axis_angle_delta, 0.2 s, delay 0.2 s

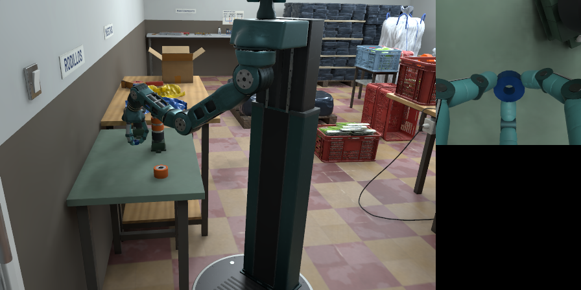R 149 -593 62, 0 0 -100, 9 100 0, 29, tips 0 -22 152, 21 12 152, -19 11 153. Base. Camera 1015 725 636, -68 -64 -36, -69 73 2

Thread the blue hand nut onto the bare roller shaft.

position: 0.0 0.0 2.4; gripper: 1.3; thumb: 0.0 0.6 -0.2; index: -0.7 -0.4 -0.3; middle: 0.8 -0.5 -0.3
base: 0.0 0.0 0.0
